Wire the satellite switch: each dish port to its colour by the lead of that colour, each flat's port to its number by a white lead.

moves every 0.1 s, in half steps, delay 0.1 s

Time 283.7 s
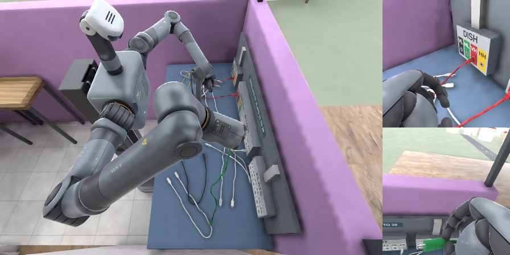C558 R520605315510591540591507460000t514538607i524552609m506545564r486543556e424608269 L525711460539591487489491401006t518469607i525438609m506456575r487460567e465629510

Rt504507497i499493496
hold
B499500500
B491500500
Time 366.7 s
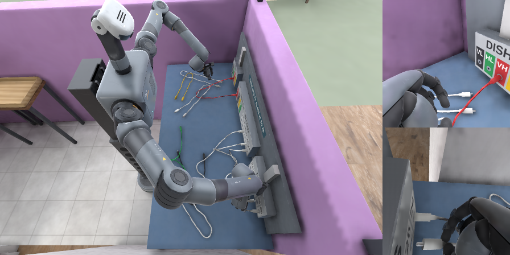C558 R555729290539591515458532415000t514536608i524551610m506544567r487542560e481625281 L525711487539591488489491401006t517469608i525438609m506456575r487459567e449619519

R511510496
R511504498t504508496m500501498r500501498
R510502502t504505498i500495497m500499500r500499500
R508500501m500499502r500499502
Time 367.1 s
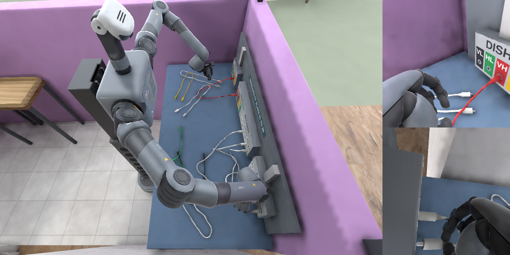C558 R557731289533592520457533416000t514536608i524551610m506545565r486543558e482628282 L525711487539591488489491401006t517469608i525438609m506456575r487459567e449619519

R508498499500498498500m500499504r500499503
R508496499501498496500t503506497i499494496m500500504r500499503
R508494501499498494500
R508494501499498494500t504507497i500493495 L502502500
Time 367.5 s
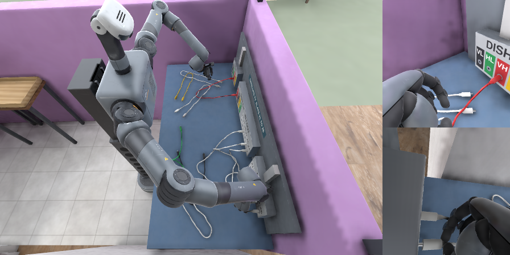C558 R557731289533592520458534416000t514536608i524551610m506544568r487541560e482628282 L524711487539591488489491401006t517469608i525438609m506456575r487459567e449619519

R510492502499498494500t504508496i499492494
R510492502
hold
Rt504509496i499490494m500500499r500501499
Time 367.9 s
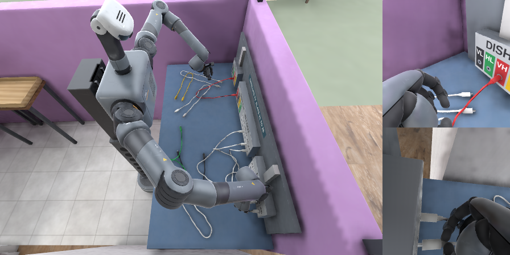C558 R557729289536591520460534415000t514537608i524552610m506544569r487541561e481627281 L524711487539591488489491401006t517469608i525438609m506456575r487459567e449619519

Rt504510495i499489493
hold
R509500504t505511494i499488492m500500498r500500499
R513500506
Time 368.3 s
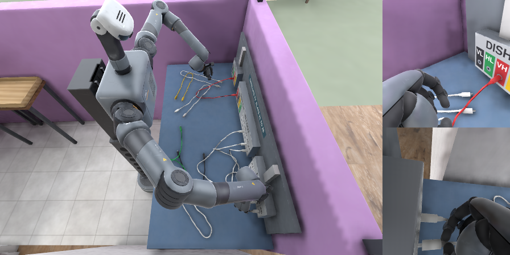C558 R557729289536591520460534415000t514537608i524552610m506544568r487542560e481627281 L524711487539591488489491401006t517469608i525438609m506456575r487459567e449619519

R517500509t505512493i499487491
R518500512
R522498512t505513493i499486491m500500499r500501499
R524498513
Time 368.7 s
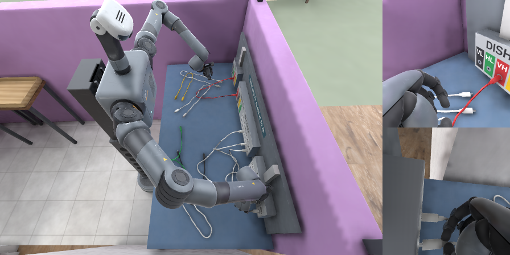C558 R558730289536591519459534415000t514537608i524552610m506544567r487542559e482627282 L524711487539591488489491401006t517469608i525438609m506456575r487459567e449619519

R526498513t505515492i499485489m500500498r500501499
R530496516 L504504503
R530496516t506515491i499483488m500501499r500500499
R526498515 L504506503
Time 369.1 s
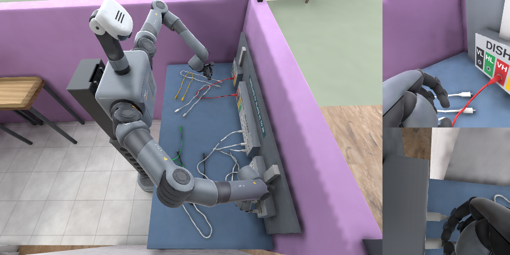C558 R559730290536591519459534415000t514538608i524553610m506544565r486543558e483628283 L524710487539591488489492401006t517469608i525438609m506456575r487459567e449619519

R522498514
R512500510
R502500509
R495500505
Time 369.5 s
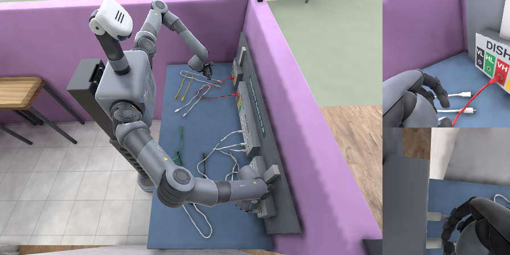C558 R559730290536591519459534415000t514538608i524553610m506545564r486543558e483628283 L524710487539591488489492401006t517469608i525438609m506456575r487459567e449619519

R491502504
R493502503 L500502500
R493502503 L500502498
R494500501
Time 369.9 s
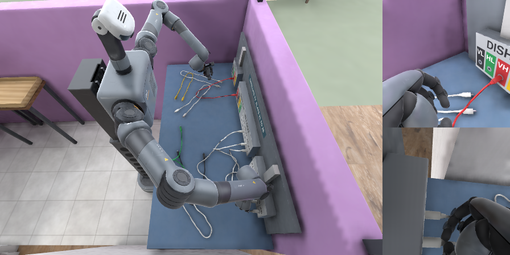C558 R559730290537591520460535415000t515538608i524552610m506545564r486543558e482627282 L524711488539591488490491401006t517469608i525438609m506456575r487459567e449619519

L502502500
L500500500
Rt505514492i499485489 L498500500
R496502501t504507495i500494494m500499503r500499503
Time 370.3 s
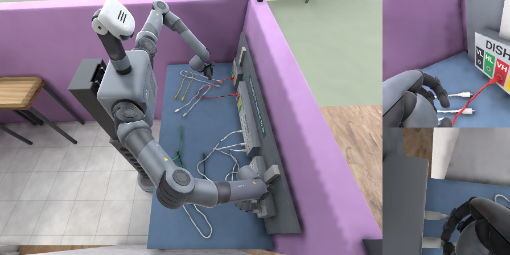C558 R559730290537591520460535415000t515537608i524552610m506545564r486543558e482627281 L525711487539591488490491401006t517469608i525438609m506456575r487459567e449619519

R498500502t503497499i501506498m500498508r500499505
R498498502t502493500i501510499m500501507r500499505 L498502502
R491486502t502493500i501511500m500501506r500499506 L498502502
R479470504i501506501m500500504 L498502502
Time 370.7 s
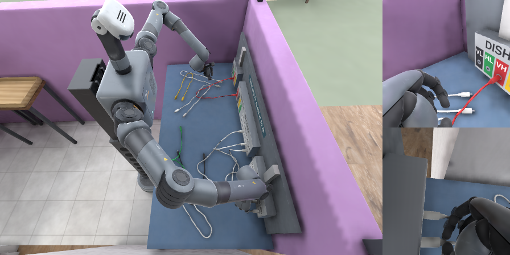C558 R558729290537591520460535415000t517534607i525557608m506544571r487541562e482627281 L525711487539591488489491401006t517469608i525438609m506456575r487459567e449619519

R463464522500506498500t500499500 L498502502
R447472553498518500500
R440484580496530501500i500499500e507480507
R444492595494536501500e527488521
